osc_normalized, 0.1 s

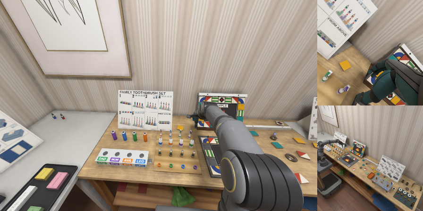R 539 -32 152, 1 0 -100, 100 -10 1, 53, tips 12 6 105, 18 72 106, 3 72 106. Base. Camera 28 165 615, 83 6 -55, 7 -100 0

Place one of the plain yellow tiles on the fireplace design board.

[0.115, 0.083, -0.051, 0.011, 0.005, -0.048, -0.33, 0.000, 0.000, 0.000, 0.000, 0.000, 0.000, 0.000, 0.000, 0.000, 0.000, 0.000, 0.000]
